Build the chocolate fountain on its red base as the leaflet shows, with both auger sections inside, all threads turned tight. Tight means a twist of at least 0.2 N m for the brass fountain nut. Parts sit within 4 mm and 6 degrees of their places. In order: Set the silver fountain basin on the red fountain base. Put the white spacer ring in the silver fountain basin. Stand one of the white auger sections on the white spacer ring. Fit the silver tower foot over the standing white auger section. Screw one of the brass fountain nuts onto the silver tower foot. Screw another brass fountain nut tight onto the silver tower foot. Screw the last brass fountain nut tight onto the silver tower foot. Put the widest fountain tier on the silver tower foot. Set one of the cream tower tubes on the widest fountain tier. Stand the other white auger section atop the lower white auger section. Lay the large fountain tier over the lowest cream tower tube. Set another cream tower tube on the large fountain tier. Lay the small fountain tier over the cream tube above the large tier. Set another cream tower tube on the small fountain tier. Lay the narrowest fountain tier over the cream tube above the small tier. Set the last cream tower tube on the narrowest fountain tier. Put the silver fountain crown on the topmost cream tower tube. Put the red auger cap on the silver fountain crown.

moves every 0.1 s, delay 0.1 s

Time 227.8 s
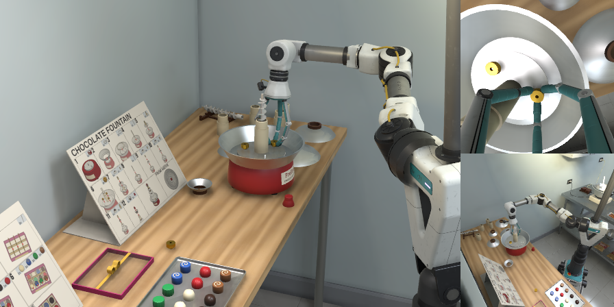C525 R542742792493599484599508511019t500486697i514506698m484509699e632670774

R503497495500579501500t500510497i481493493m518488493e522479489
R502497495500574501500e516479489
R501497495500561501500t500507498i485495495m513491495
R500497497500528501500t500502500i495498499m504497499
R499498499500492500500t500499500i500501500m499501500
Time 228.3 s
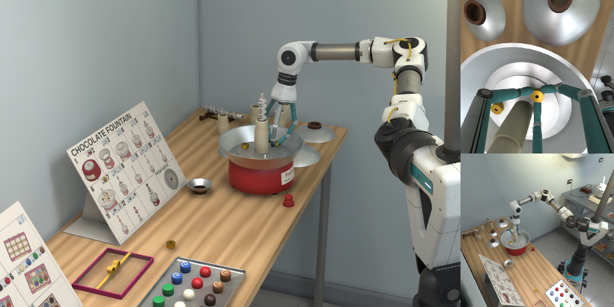C525 R542742792484599497566509426019t500486697i514505698m485509699e641662770

R499498501499458500500i500501500
R499499502499436500500
R498499502500425500500i499499499e476530515
R498499501500421500500
R498499500500426500500i499499499
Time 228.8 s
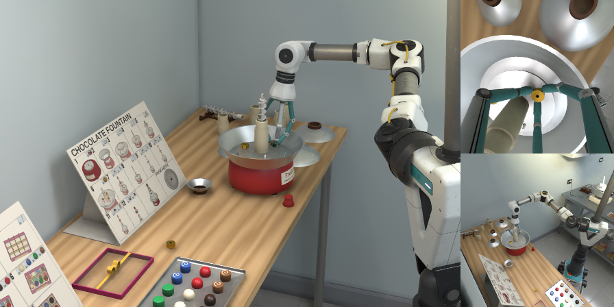C525 R542742792487599490591508460023t500484698i516507699m483510699e638666772

R499498500500439500500t500498502i501503501m499501501
R500498499500472500500t500500501i495500500m504497499
R502498499500508500500t500509497i485494495m515491495
R504498498500542500500t500518493i476487490m525485490e515495496
R504498497500564501500t500512496i482490493m519489493e523489493
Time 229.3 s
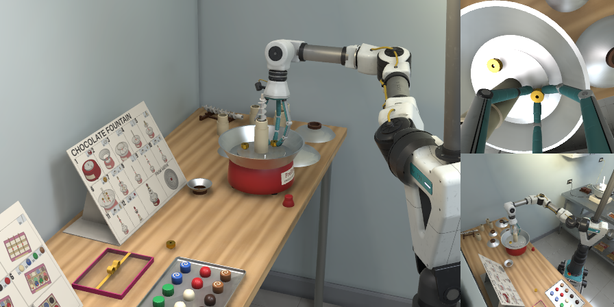C525 R542742792495599484597508523020t500485698i514507698m484509699e631671775

R504498496500575501500t500506498i488496496m512492495e525484491
R503498496500579501500t500505499i488498497m509491496e521479489
R502498495500574501500t500504499i489499497m508491497e514478490
R501498496499561501500t500503499i491499498m506494498e507480491
R500498497499528500500t500502499i497499499m502498499e501492497
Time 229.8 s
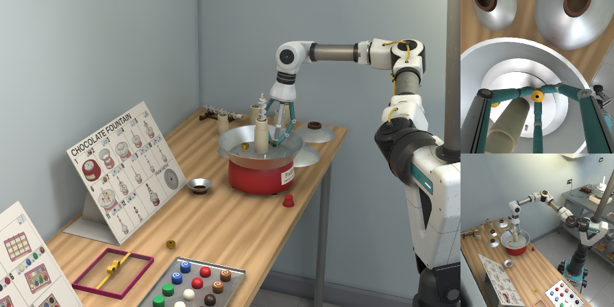C525 R542742792484599495578509438019t500485698i514506698m486510699e640664771

R500498499499492500500t500500499i500500499m500501500
R499498500500458500500t500499500i501501500m499501500
R499499501500436500500m499501500
R499499502500425500500e476529514
R498499502500421500500
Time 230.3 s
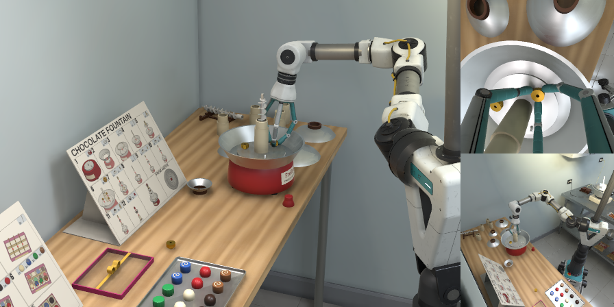C525 R542742792485599493582509443023t500483698i516507699m484511699e639664771

R498499501500426500500
R498498500500439500500t500499502i499501501m500498501
R500498499500472500500t500501500i495499499m504495499
R502498499500508500500t500509497i486494495m514491495e502502500
R504498498500542500500t500499500i500501500m502499500
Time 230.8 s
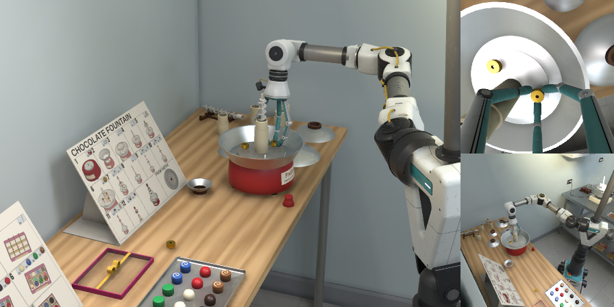C525 R542742792496599484596508526023t500483699i515508699m483510700e630671775

R504498497501564500500m502499500
R504498497500575500500e523483491
R503499496500578501500t500499501m502498500e521480490
R502499496500567501500t500500501
R502498496500552501500t500501500i499500500
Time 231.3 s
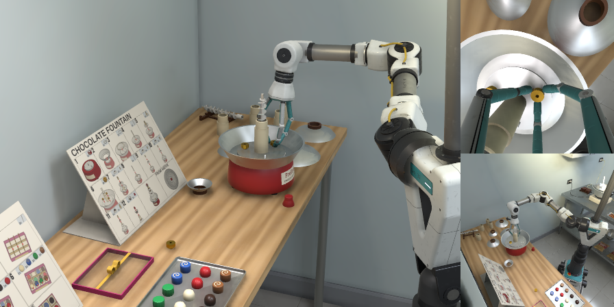C525 R542742792487599491589508455024t500482699i516509699m484510700e638666772

R501498497500532501500m502498499
Ri498500500
hold
R501499499
R501499499500501500500i497500500
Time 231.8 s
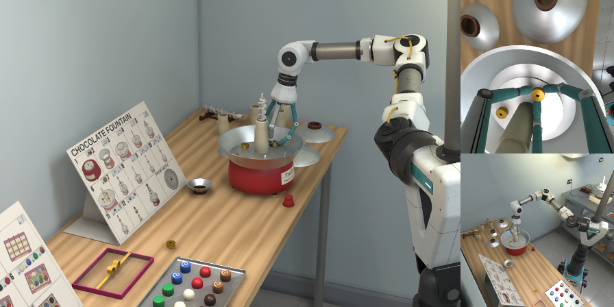C525 R542742792483599499559509420023t500483699i517509700m485509700e641661770

hold
hold
R501499500500491500500t500497500i499501499m499501499
R500499500500479500500t500496500i500502499m497501499
R500499501500458500500i501502499m497502500
R500499502500440499500e483526512
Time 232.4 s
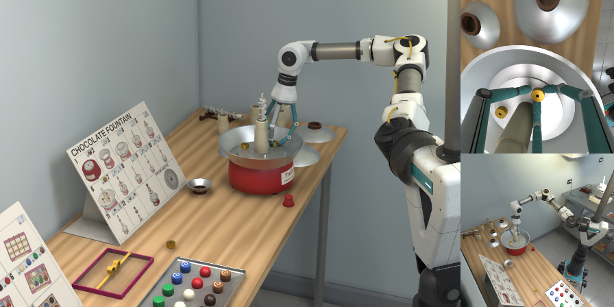C525 R542742792483599498564509424026t500480699i516510699m484509699e641661770

R499499502500427500500i502500500
R498499501500422500500
R498499500500427500500
R498498499500439500500t500503500i499499500m502499500
R500498499500472500500t500503499i497498499m504498499e485510505
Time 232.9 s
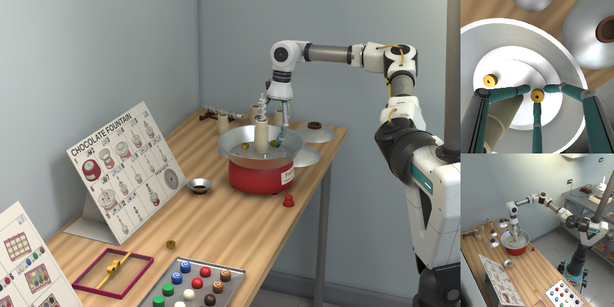C525 R542742792492599486600508501029t500479699i518511699m482511699e634670774

R502498499500508500500t500509497i489493496m512493496
R504498499500542500500t500515495i480488493m521488492
R504498498500564500500t500517494i477487491m525485490
R504498497500575500500t500514495i480491492m521488491e523483491
R503498496500579501500t500511496i483493494m517490493e521479489
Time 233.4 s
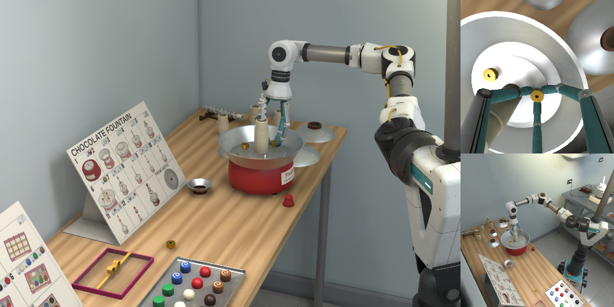C525 R542742792490599487598508484019t500485698i514506698m485509699e636667773

R502498496500574501500t500507498i487495496m513492495e515479490
R502498496500561501500t500505499i491496497m509494497e508481491
R501498498500528500500t500502500i496499499m503498499
R500498499500492500500t500500499i499500500m499500500
R500498501500458500500t500500499i500501500
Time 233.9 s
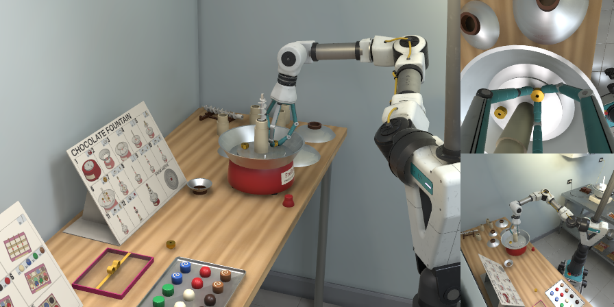C525 R542742792484599499559509420020t500484698i515507698m485509699e641661770

R499499502500437500500
R499499502500425500500e477529514
R498499501500421500500
R498499500500426500500
R499499500500439500500t500494502i500501501m499501500
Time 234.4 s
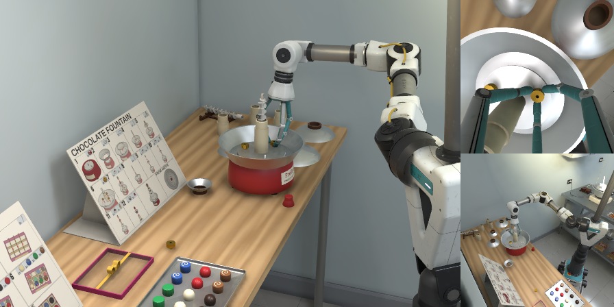C525 R542742792489599488598508481023t500484697i515508698m483509699e636668773

R500498499500472500500t500501500i493497498m509496497
R502498499500508500500t500510497i483491494m519490493
R503498498500542500500t500519494i476486490m526485490e513495497
R504498497500564500500i477488490m525486490
R503498496500575501500t500508498i485494495m516490494
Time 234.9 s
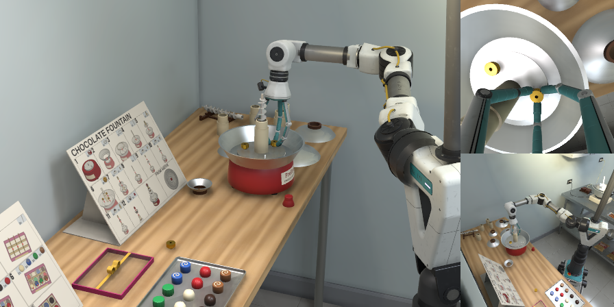C525 R542742793494599485599508511018t500485697i513506698m485509698e632670774

R503498496500579501500t500506498i486496495m514490494
R502498496500574501500i486497495m513490495e514479490
R501498496499561501500t500504499i489497497m509492497
R500498497499528501500t500502500i496499499m503498499
R499498499499492500500t500499500i500499500m500501500
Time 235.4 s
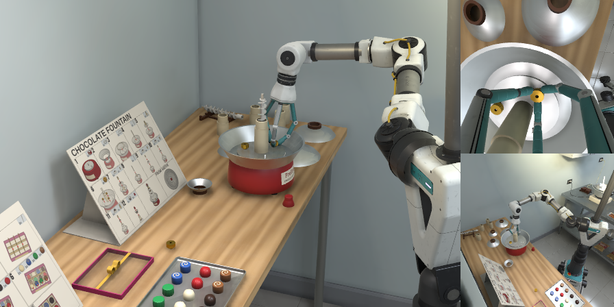C525 R542742792484599497566508426019t500485697i514506698m486510699e640662770

R499498501500458500500i501500500m499501500
R499499502500436500500i499500500
R499499502500425500500e478527513
R499499501500421500500
R498499500500426500500i499499499
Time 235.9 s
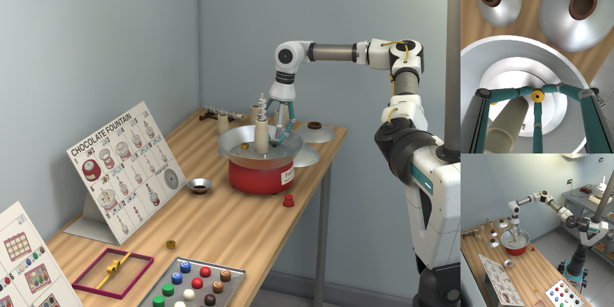C525 R542742792487599491592508461023t500484697i516507699m483511699e638666772

R498499499500439500500t500497501i497500499m501498499
R500498499500472500500t500504500i490496497m509493497e486511505
R502498498500508500500t500511497i482491494m518489494
R503498498500542500500t500517494i476487490m525486490
R504498497500563500500t500509497i484492494m516491494
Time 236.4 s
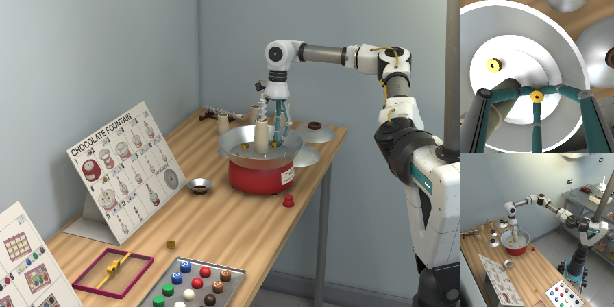C525 R542742792496599484597508523019t500485698i513507698m484509699e631671775

R504498496500575500500t500506498i486496495m513491495e522483491
R503498496500578501500t500505499i486499496m510490496e520480490
R502498496500567501500t500504499i487499496m509490496e513482491
R501498496500552501500t500505499i486499496m510490496e507485493
R500498497500532501500t500506498i484498495m511489495
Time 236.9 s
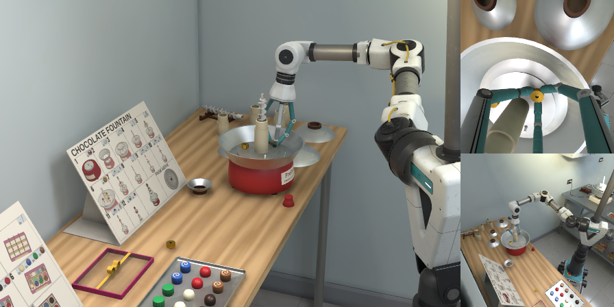C525 R542742792485599496574508433019t500485698i514505698m485510698e640663770

Rt500508498i483498495m512489495
hold
Rt500507498
R499498498499501500500t500506498i484499495m511489495
Rt500505498i485499496m510490496
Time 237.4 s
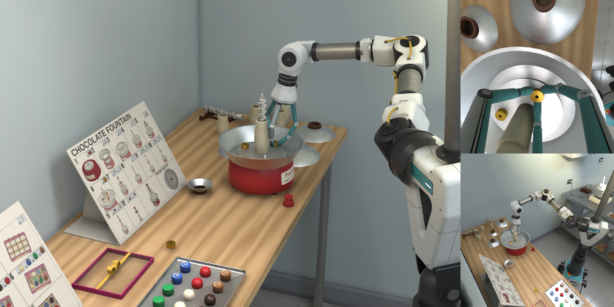C525 R542742792484599499559509419019t500485698i513506698m485509698e641661770

Rt500504498i486500496m509490496
R499498498500498500500t500503499i490500497m507493497
R499498499500490500500t500501500i497500499m502498499
R499498499500478500500t500500501i501500500m500501500
R498498500500458500500t500499500i501500500m499501500
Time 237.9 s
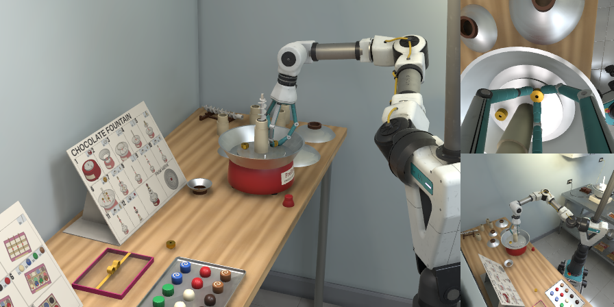C525 R542742792484599498560508420020t500484698i514506698m484509699e640661770

R498498501500440500500
R498499501501427500500i499499500e478527513
R498499502500422500500
R498499500500427500500i499499499
R499499500500439500500t500499502i500502501m501499501
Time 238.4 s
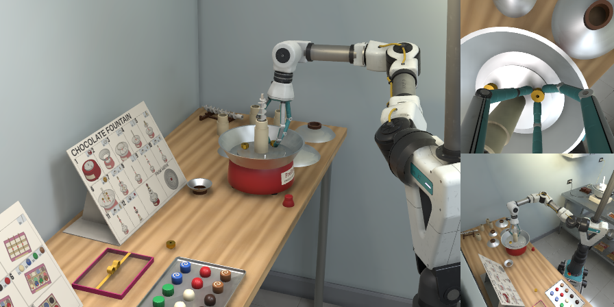C525 R542742792490599488598508481023t500483698i516508699m483510699e635668773

R500499499500472500500t500501500i495499499m504497499
R502498498500508500500t500509497i485492495m515492495e501502500
R503498498500542500500t500516494i477486490m523487490
R504498497500564501500t500510497i483491494m517491494
R504498497500575501500t500508497i484493494m514491494e522483491
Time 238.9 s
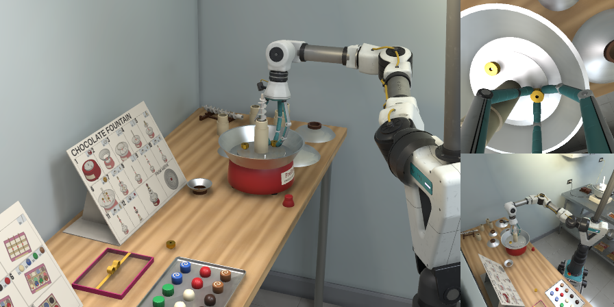C525 R542742792494599486599507512020t500485698i514507699m484509699e632670774

R503498497500579501500t500507498i485494495m512492496e519480490
R502498496500574501500t500506498i485495495m511492496
R501497496500561501500t500505498i488496496m509494497
R501498497499528501500t500502500i496498499m503498499
R500498499499492500500t500499500i501500500m499500500
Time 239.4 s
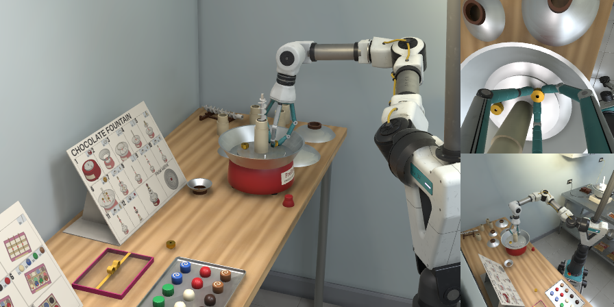C525 R542742792485599498566508426020t500485698i515507699m485509699e640662770

R500498501499458500500t500499500i500501500m498501500e491521510
R499498502500436500500
R499499502500425500500
R498499501500421500500m501500500
R498499500500426500500e470523511
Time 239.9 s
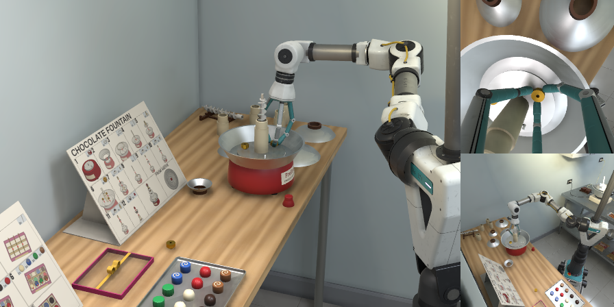C525 R542742792487599491592508461023t500484698i516508699m483510699e637666772

R499498499500439500500t500496501i500501500m499501500
R500498499500472500500t500504499i490495497m509495497
R502498499500508500500t500512496i481490493m518490493
R504498498501542500500t500519494i475486489m525486490
R504498497501564501500t500515495i477488490e521487493
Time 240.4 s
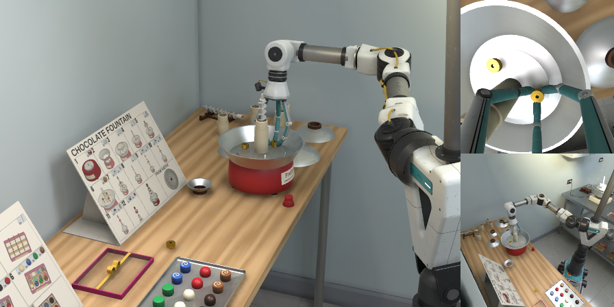C525 R542742792496599485597508523019t500486697i514507698m484509698e631671775

R504498496500575501500t500513496i479491491m522487491e523484491
R503498496500579501500t500511496i480493492m518487492e519481490
R502498496499574501500t500510497i480494493m516488493
R501498496499561501500t500507498i486496496m512491496
R500498497499528501500t500503500i495498499m504497499
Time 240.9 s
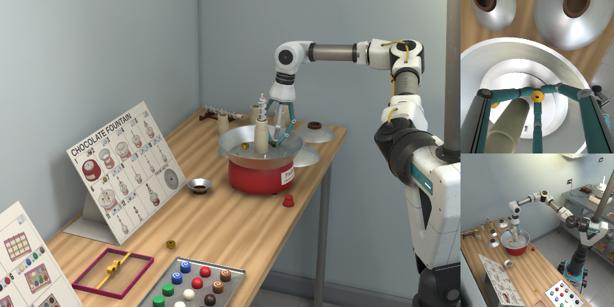C525 R542742792486599495578508438018t500486697i514505698m485509698e639664771

R500498498500492500500t500499500i500499500m500501500
R499498500500458500500i500500499m499501500
R499499501500436500500t500500499i500500499e484527513
R498499502500424500500
R498499501500421500500
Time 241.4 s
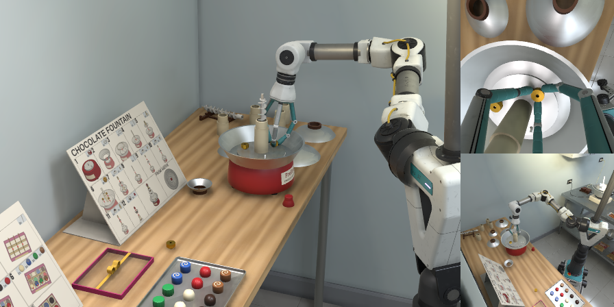C525 R542742792486599494582508443023t500484698i516506699m484510698e639664771

R498499501500426500500i498499500
R499498500500439500500t500497502i501504501m498500501e475517508
R500498499500472500500t500499501i496501499m503497499
R502498498500508500500t500507498i486494495m514491495
R503498498500542500500t500516494i478487491m523487491
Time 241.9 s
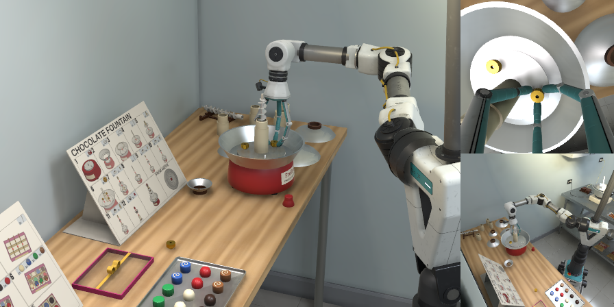C525 R541742792496599485596508526025t500482699i516509699m483510699e631671775

R504498497500564500500t500513496i481490493m520489493e520488493
R504498496500576501500t500509497i485494495m516490494e522484491
R503498496500578501500t500507498i484497495m512488495e519480490
R502498496500567501500i484499495m510487495e513482492
R501498496499552501500t500506499i484500496m509487496
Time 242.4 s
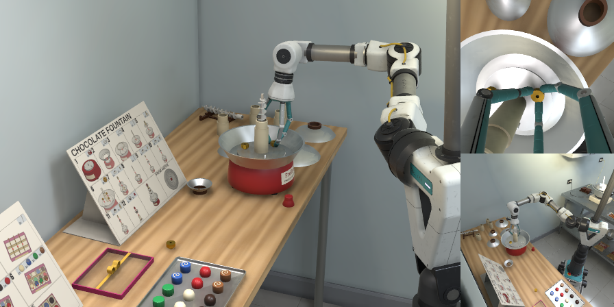C525 R542742792486599494584508446018t500486697i514504698m487511698e639664771

R500498497499532501500i485500496m509489496
Rt500507498i484499495m511488495
hold
hold
R499498498500501500500
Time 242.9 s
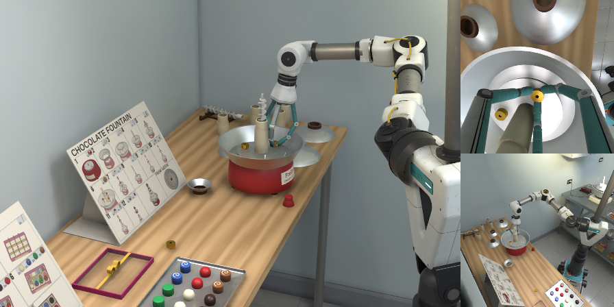C525 R542742792484599499559508419019t500485698i514506698m485509699e641661770

Ri484499496m510489496
hold
Rt500506498i485500496
R499498498500498501500t500504499i489500497m508492497
R499498498500490501500t500501500i497500499m503497499
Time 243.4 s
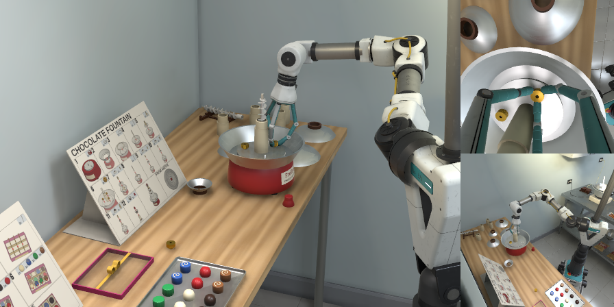C525 R542742793485599499558508419019t500485698i513507698m484509699e640661770

R499498498500478500500t500499500i501500500m500501500
R498498499500458500500t500499500i501500500m499501500
R498499500500440500500t500499500i501500500
R498499501500427500500e477527513
R498499502500422500500
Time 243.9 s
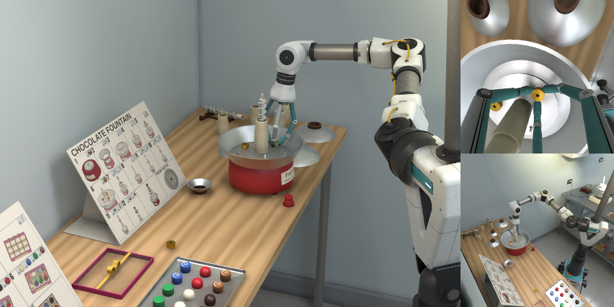C525 R542742792486599494582508443024t500484698i516509699m483510699e639664771

R498499501500426500500i498498499
R499499500500439500500t500499501i498500500m501499500
R500498499500472500500t500502500i495498499m506496499
R502498498500508500500t500510497i485492495m516491494e499504501
R503498498500542500500t500517494i477487491m524486490
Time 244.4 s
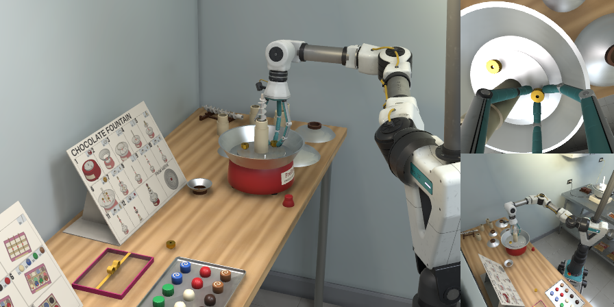C525 R542742792496599485596508526023t500483699i515509699m483509699e631671775

R503498497500564500500t500513495i480489492m521488491
R503498497500575501500t500509497i483492494m517490494
R503498496500579501500t500507498i485495495m514490495e519479490
R502498496500574501500t500505498i486496495m512491495e514478490
R501498496499561501500t500504499i490497497m509493497e507483493
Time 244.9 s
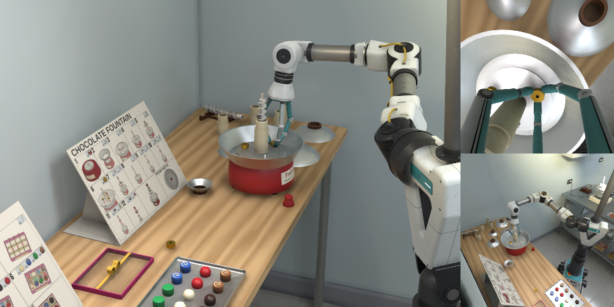C525 R542742792487599492589508454019t500486698i515506699m485510699e638666772

R500498497499528501500t500502499i496499499m503498499e501494498
R500498499499492500500t500501500i500499500m500501500
R499498500500458500500t500499500i500500499m499501500
R499499501500436500500i500500499m498501500
R499499501500425500500e478528513
